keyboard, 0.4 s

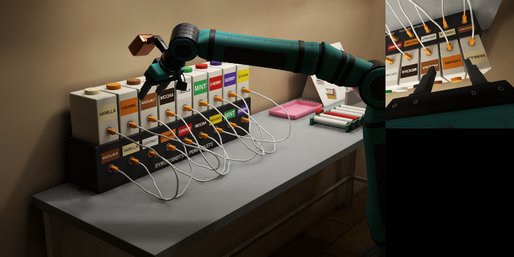R -135 380 1589, -49 75 44, -66 0 -75, 65. Camera 700, 0 30 95, 100 2 0

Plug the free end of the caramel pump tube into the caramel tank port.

> d33 r32 s28 z5
